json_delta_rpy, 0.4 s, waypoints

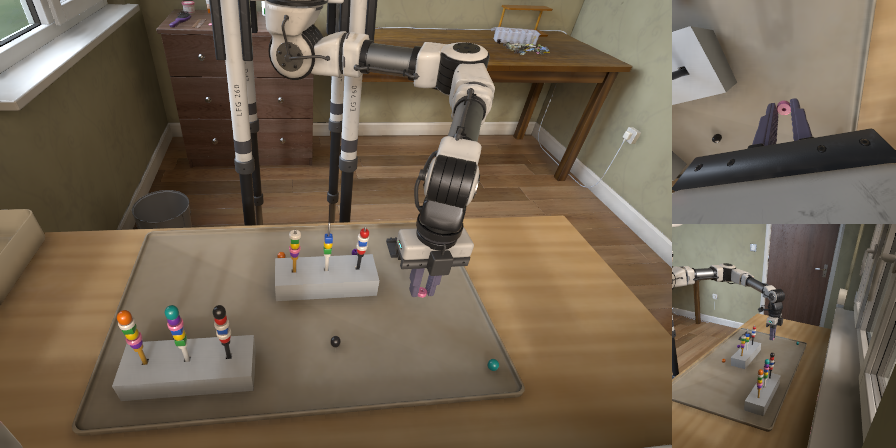R 734 197 843, 1 0 -100, 0 100 0, 19. Base. Camera 1180 -34 1366, -76 12 -63, 11 99 5

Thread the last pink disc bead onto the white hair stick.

{"arm": {"position": {"x": -27.6, "y": -64.7, "z": 63.8}, "rotation": {"roll": -0.2, "pitch": 0.2, "yaw": 0.1}, "grip": 0.00}, "base": {"forward": -0.2, "left": 0.1, "turn_left": 0.0}}
